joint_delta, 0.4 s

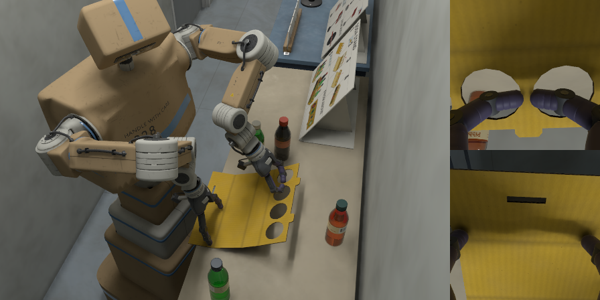R joints 111 -5 -125 123 -54 -20 104, 326 -74 798, 30 10 -95, -31 95 0, 116, tips 0 -67 147, 0 66 146. L joints 112 -7 -121 100 -73 -15 124, 464 111 859, 54 17 -83, -31 95 0, 5, tips 0 13 130, 0 -9 130. Torso joints 430. Base. Camera 811 -699 1916, -40 58 -72, 85 53 -5

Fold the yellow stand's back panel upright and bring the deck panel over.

R492499494494504496495485t500503500i500499501 L522463497543463477581495t500485490i500523482 B500500500
